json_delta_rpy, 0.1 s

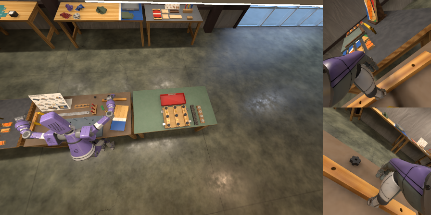R 676 -369 68, 0 0 -100, 100 -2 0, 63, tips 15 8 125, 21 86 126, 4 86 125, -12 87 122. L 365 791 119, 0 -1 -100, -8 -100 1, 61, tips 15 -11 124, 21 -85 126, 4 -88 125, -12 -87 121. Base. Camera -277 -952 1795, 38 -11 -92, -13 -99 7

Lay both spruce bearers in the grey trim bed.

{"right": {"grip": 0.67}, "left": {"position": {"x": -1.8, "y": 1.4, "z": -12.5}, "rotation": {"roll": 0.0, "pitch": 0.2, "yaw": 0.4}, "grip": 0.64, "thumb": {"thumb_x": 0.0, "thumb_y": 6.1, "thumb_z": 0.0}, "index": {"index_x": 0.0, "index_y": -2.2, "index_z": 0.1}, "middle": {"middle_x": 0.0, "middle_y": 1.0, "middle_z": 0.0}}}
